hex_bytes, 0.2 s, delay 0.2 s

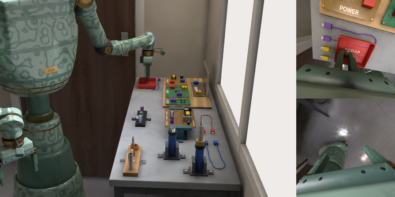R -450 703 1012, 0 100 0, -70 0 -71, 110. L 1 627 1890, 0 100 0, -5 0 -100, 15. Base. Camera 1501, 0 38 93, 100 0 0

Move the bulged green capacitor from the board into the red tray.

800800800800800800000801802840800800800B90800800800
